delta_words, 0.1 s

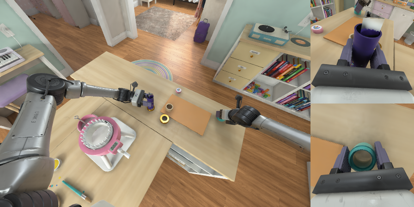R 411 577 271, 7 89 46, 99 0 -14, 52. L -28 532 343, 97 5 -23, -23 0 -97, 39. Camera 619, 0 85 52, 100 0 0

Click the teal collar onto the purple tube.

R left 31 up 32 away 5 ccw 2 close 10 L right 0 tipaway 0 close 5
